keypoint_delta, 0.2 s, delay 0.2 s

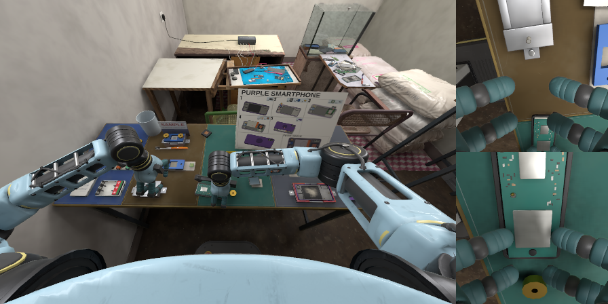R -23 595 214, 0 100 0, 15 0 99, 29, tips 19 -22 109, 19 23 110, -19 17 107, -19 -20 108. L -242 504 222, 0 100 0, 16 0 99, 26, tips 19 21 109, 19 -21 109, -19 -21 109, -19 21 109. Base. Head 0 55. Camera 594, 0 82 57, 100 0 0

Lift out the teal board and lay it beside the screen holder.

R500495500503501514498501485t500502499i500496498m500503501r500497501 L500500500500500504499500495t500500500i500500500m500500500r500500500 B500500500
